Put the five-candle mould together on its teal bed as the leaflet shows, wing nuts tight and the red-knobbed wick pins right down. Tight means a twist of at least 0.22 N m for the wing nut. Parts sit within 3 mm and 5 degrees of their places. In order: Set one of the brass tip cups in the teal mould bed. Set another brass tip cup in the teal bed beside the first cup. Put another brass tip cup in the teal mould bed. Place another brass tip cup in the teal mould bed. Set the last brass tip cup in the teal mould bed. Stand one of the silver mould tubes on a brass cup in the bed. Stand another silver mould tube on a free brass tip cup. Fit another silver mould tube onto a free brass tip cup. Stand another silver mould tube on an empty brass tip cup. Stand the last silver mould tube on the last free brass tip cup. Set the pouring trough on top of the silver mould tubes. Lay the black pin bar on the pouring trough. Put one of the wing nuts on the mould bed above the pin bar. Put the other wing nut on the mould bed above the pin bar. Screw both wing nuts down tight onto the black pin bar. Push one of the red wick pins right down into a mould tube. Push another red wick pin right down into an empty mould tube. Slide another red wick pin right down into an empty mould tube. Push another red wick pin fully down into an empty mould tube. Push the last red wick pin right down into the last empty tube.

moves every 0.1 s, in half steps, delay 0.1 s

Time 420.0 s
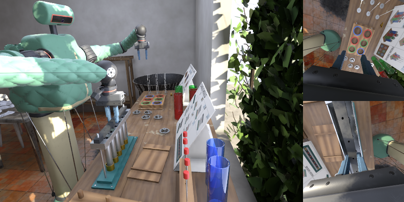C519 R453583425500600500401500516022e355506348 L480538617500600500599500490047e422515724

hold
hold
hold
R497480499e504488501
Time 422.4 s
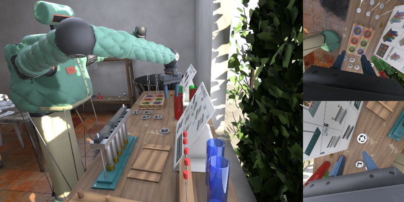C519 R522579487499600500409499459054e439495395 L480539617500600500599500489047e422515724

R576510569499480498500
R576508569501482497500
R575510567501482497500
R575524566499482498500
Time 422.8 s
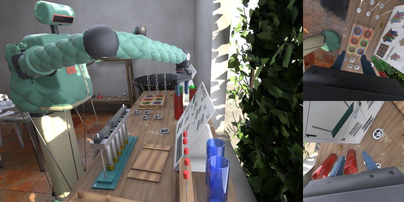C519 R541583504499600500416500445054e453500412 L480539617500600500599500490047e422515724

R568540559499482498500
R548562541501488497500e541550577
R526574521501494497500e529554556
R508568506499496498500
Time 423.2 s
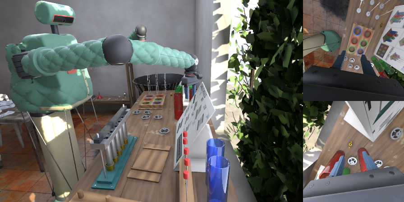C519 R554591515499600500422499437054e463508429 L480539617500600500599500489047e422514724

R499550498
R497528497
R497514497
R497504499
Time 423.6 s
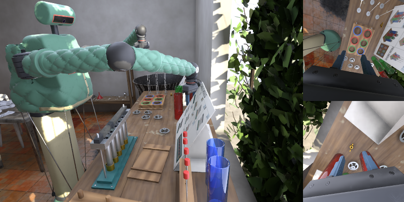C519 R555603516500600500424500435054e465514432 L480539617500600500599500489047e422515724

hold
hold
hold
hold
hold
